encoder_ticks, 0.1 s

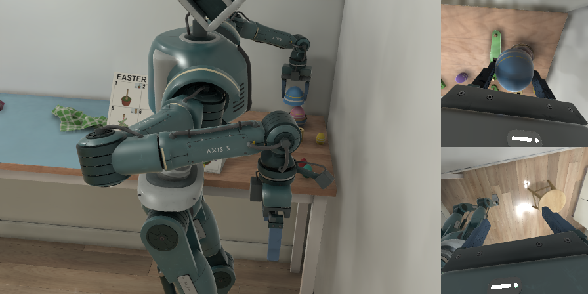R joints 83 123 -69 129 102 -99 8, 197 -481 1108, 0 -1 -100, 0 -100 1, 110. L joints 78 84 -97 65 -83 72 -124, 365 652 928, 1 0 -100, 97 -24 1, 74. Torso joints 463. Base. Camera 106 -1283 1708, -1 88 -47, 100 3 3
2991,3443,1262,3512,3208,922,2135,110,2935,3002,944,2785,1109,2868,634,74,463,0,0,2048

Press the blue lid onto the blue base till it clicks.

2991,3443,1262,3512,3208,922,2135,110,2934,2966,950,2748,1110,2871,632,69,463,0,0,2048
